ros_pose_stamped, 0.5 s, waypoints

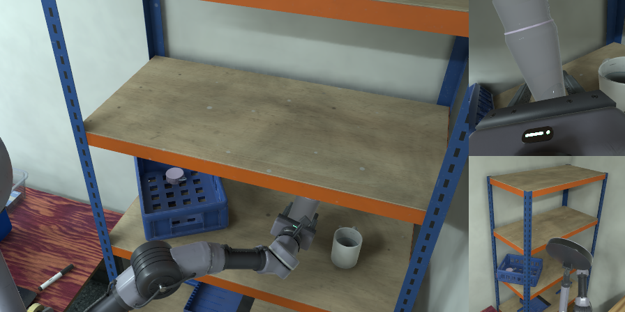R 782 147 120, 68 68 -27, 65 -73 -21, 67. Camera 162 -725 1150, 33 72 -62, 91 -42 0
pose: {position: {x: 0.7820, y: 0.1466, z: 0.1195}, orientation: {x: -0.764, y: -0.224, z: -0.531, w: 0.290}}
gripper: {position: 0.0672}

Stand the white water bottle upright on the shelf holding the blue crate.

pose: {position: {x: 0.7823, y: 0.1457, z: 0.1009}, orientation: {x: -0.747, y: -0.278, z: -0.561, w: 0.223}}
gripper: {position: 0.0572}
